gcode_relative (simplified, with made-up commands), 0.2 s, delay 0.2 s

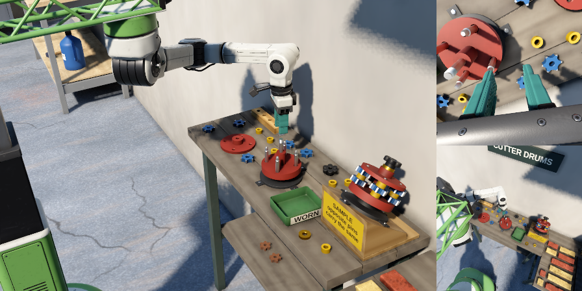R 766 -40 144, 0 0 -100, 29 96 0, 40. Base. Camera -23 -1310 990, 34 78 -52, 90 -44 -7

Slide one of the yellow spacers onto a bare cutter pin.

G91 G1 X4.8 Y23.4 Z-36.4 A-0.1 B0.0 C2.6 S39.5
